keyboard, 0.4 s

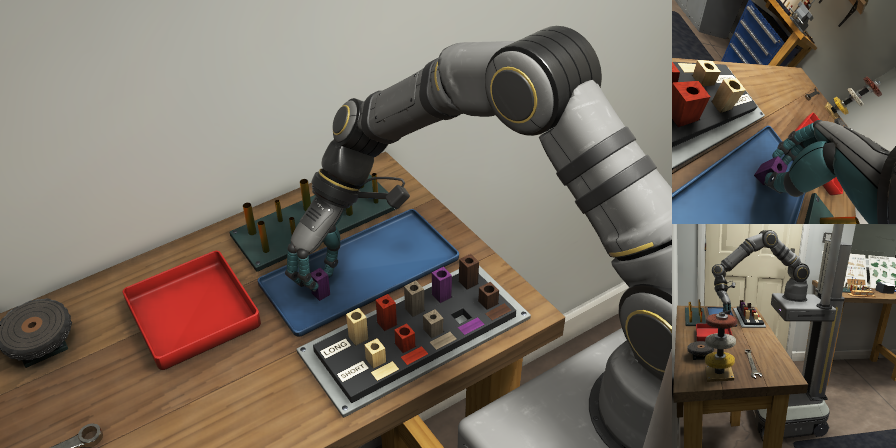R -92 811 801, 0 100 0, -78 0 -62, 17, tips 13 23 105, 20 53 105, 5 53 106. Base. Camera 1673, -6 67 74, 100 8 0

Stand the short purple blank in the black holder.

> x17 thumb 1 14 -4 index 0 -5 -2 middle 0 -6 -2
